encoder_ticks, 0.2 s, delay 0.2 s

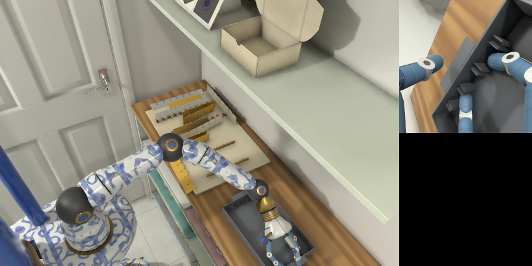R joints -2 78 -59 71 6 33 -100, 556 -464 35, -7 -81 -58, 8 58 -81, 61, tips 0 -38 147, 34 18 147, -33 20 147. Torso joints 541. Base. Camera 41 -672 1126, 41 57 -72, 80 -60 -1
2021,2938,1377,2851,2118,2418,914,61,0,-38,147,34,18,147,-33,20,147,541,0,0,2048

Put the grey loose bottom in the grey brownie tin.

2018,2923,1376,2858,2113,2422,908,60,0,-37,147,32,20,146,-33,20,147,541,0,0,2048
